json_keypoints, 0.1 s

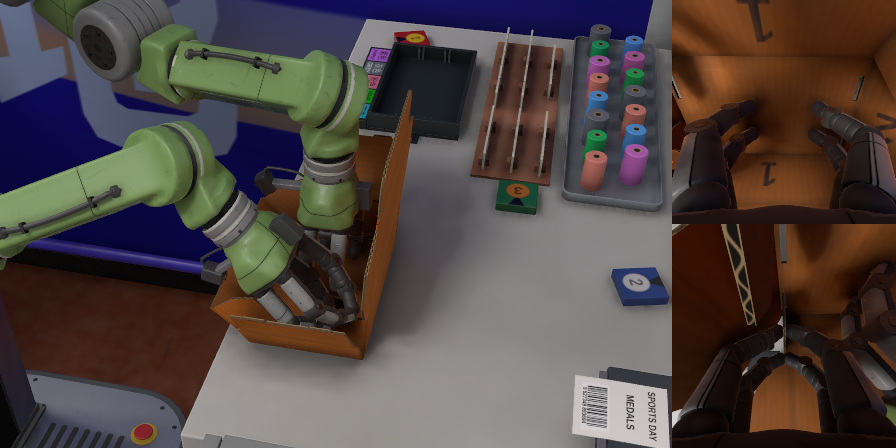R 552 -105 63, 70 0 -72, 1 100 1, 0, tips 18 -6 147, 18 8 147, -18 6 145, -18 -5 145. L 519 20 17, 1 -1 -100, 1 100 -1, 60, tips 19 38 146, 18 -38 146, -18 -38 146, -18 38 146. Base. Camera 722 -829 805, -18 75 -63, 98 22 -1
{"right": {"points": [468.6, -104.2, 148.8, 552.1, -114.6, 62.7, 552.4, -94.6, 62.9], "thumb": [18.1, -5.9, 146.9], "index": [18.4, 7.7, 147.0], "middle": [-18.4, 5.9, 145.2], "ring": [-18.4, -5.1, 145.4]}, "left": {"points": [517.2, 20.9, 137.3, 519.4, 60.3, 17.1, 518.6, -20.1, 17.6], "thumb": [18.8, 38.1, 146.3], "index": [18.4, -38.3, 146.2], "middle": [-18.4, -37.8, 146.5], "ring": [-18.4, 38.0, 146.2]}, "base": [0.0, 0.0, 0.000]}

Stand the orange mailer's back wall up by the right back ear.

{"right": {"points": [464.1, -103.9, 141.4, 550.3, -114.0, 57.9, 550.5, -94.0, 58.1], "thumb": [18.6, 6.3, 141.1], "index": [18.4, -10.6, 138.2], "middle": [-18.4, -8.0, 139.1], "ring": [-18.4, 8.9, 138.2]}, "left": {"points": [514.8, 22.1, 122.9, 515.7, 64.7, 3.1, 514.8, -19.8, 2.8], "index": [18.4, -42.4, 148.3], "middle": [-18.4, -38.8, 146.5], "ring": [-18.4, 39.9, 147.6]}, "base": [-0.1, 0.0, 0.000]}
